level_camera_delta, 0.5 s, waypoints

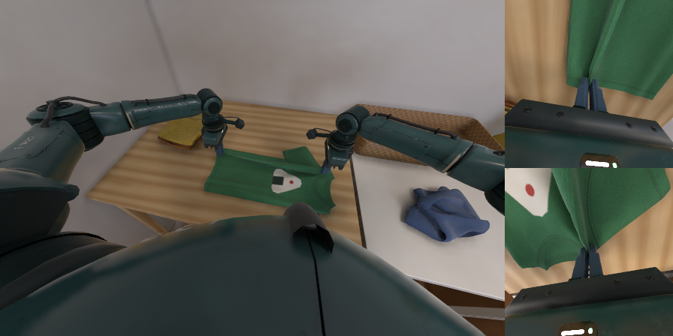R 257 478 359, 0 100 0, 22 0 98, 4. L -124 477 440, 0 100 -1, -20 -1 -98, 5. Base. Head 14 53. Camera 1275, 0 79 61, 100 0 0

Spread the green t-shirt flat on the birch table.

R497471488500500500499 L497471489500501499502 B500500500 E500499
